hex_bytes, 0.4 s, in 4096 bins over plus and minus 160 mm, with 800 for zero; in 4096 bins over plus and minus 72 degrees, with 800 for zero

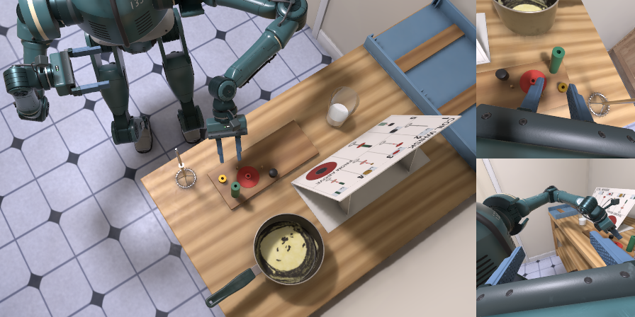R -354 1031 625, 94 14 30, 31 -10 -94, 110. L -7 1208 434, 10 72 -69, -99 1 -14, 40. Base. Camera 1331, 1 94 33, 100 -1 0

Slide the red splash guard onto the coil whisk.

8008008008008008000007505ED98083E8257BCA2F800800800
